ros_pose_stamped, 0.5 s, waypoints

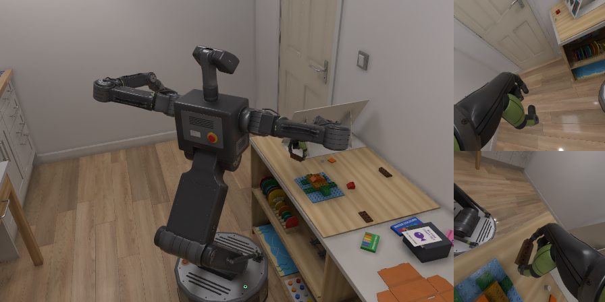R 272 -304 122, 1 -1 -100, 30 95 0, 39, tips 15 9 124, 15 82 125, 6 45 62, -10 42 56, -22 41 51. L 278 422 232, 1 1 -100, -92 39 -1, 18, tips 17 -24 106, 17 -70 108, 7 -44 74, -10 -40 66, -21 -39 59. Base. Camera -1232 -800 1118, 73 43 -52, 48 -87 -5
right_pose: {position: {x: 0.2724, y: -0.3039, z: 0.1216}, orientation: {x: 0.153, y: 0.988, z: -0.002, w: 0.005}}
right_gripper: {position: 0.0394}
right_thumb: {thumb_x: 0.0148, thumb_y: 0.0093, thumb_z: 0.1245}
right_index: {index_x: 0.0145, index_y: 0.0821, index_z: 0.1253}
right_middle: {middle_x: 0.0063, middle_y: 0.0454, middle_z: 0.0625}
right_ring: {ring_x: -0.0101, ring_y: 0.0423, ring_z: 0.0562}
right_little: {little_x: -0.0217, little_y: 0.0414, little_z: 0.0511}
left_pose: {position: {x: 0.2778, y: 0.4223, z: 0.2318}, orientation: {x: -0.550, y: 0.835, z: -0.001, w: 0.006}}
left_gripper: {position: 0.0177}
left_thumb: {thumb_x: 0.0173, thumb_y: -0.0240, thumb_z: 0.1064}
left_index: {index_x: 0.0169, index_y: -0.0696, index_z: 0.1080}
left_middle: {middle_x: 0.0066, middle_y: -0.0438, middle_z: 0.0740}
left_ring: {ring_x: -0.0097, ring_y: -0.0402, ring_z: 0.0657}
left_little: {little_x: -0.0211, little_y: -0.0391, little_z: 0.0594}
base: {forward: 0.0000, left: 0.0000, turn_left: 0.000}

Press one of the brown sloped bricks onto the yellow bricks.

right_pose: {position: {x: 0.2659, y: -0.3388, z: 0.1295}, orientation: {x: -0.010, y: 1.000, z: -0.002, w: 0.006}}
right_gripper: {position: 0.0241}
right_thumb: {thumb_x: 0.0161, thumb_y: 0.0298, thumb_z: 0.1224}
right_index: {index_x: 0.0168, index_y: 0.0640, index_z: 0.1233}
right_middle: {middle_x: 0.0064, middle_y: 0.0454, middle_z: 0.0624}
right_ring: {ring_x: -0.0106, ring_y: 0.0419, ring_z: 0.0567}
right_little: {little_x: -0.0213, little_y: 0.0414, little_z: 0.0511}
left_pose: {position: {x: 0.2782, y: 0.4231, z: 0.2314}, orientation: {x: -0.550, y: 0.835, z: 0.000, w: 0.006}}
left_gripper: {position: 0.0179}
left_thumb: {thumb_x: 0.0176, thumb_y: -0.0243, thumb_z: 0.1070}
left_index: {index_x: 0.0169, index_y: -0.0698, index_z: 0.1081}
left_middle: {middle_x: 0.0066, middle_y: -0.0440, middle_z: 0.0737}
left_ring: {ring_x: -0.0097, ring_y: -0.0402, ring_z: 0.0658}
left_little: {little_x: -0.0208, little_y: -0.0392, little_z: 0.0595}
base: {forward: 0.0000, left: 0.0002, turn_left: 0.000}
